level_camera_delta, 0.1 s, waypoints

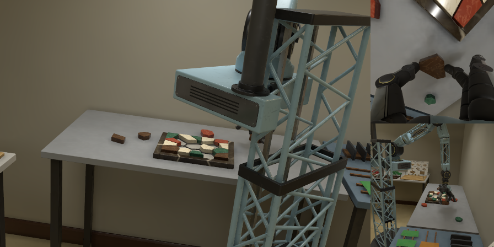R 375 597 1683, 0 100 4, -47 -4 88, 60, tips 0 -43 176, 30 102 174, 0 40 178, -30 103 172. Base. Camera 681, 3 33 94, 99 -11 0

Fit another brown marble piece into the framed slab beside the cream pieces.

R454496492501554496485t500509498i500506496m500488498r500492503 B500500500
